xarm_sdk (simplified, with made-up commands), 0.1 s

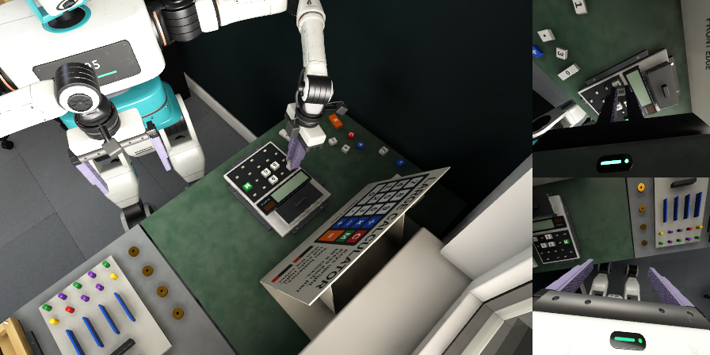R 373 8 254, 0 0 -100, 0 -100 0, 128. L 378 396 70, 0 -20 -98, 100 -2 0, 18. Base. Camera 874 121 905, -49 19 -85, 41 91 -3
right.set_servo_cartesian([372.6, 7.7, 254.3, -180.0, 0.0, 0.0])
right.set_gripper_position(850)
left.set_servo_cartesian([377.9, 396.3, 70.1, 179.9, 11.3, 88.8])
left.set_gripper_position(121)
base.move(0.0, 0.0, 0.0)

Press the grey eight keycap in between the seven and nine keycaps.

left.set_servo_cartesian([377.3, 372.2, 67.1, 180.1, 11.5, 102.9])
left.set_gripper_position(2)
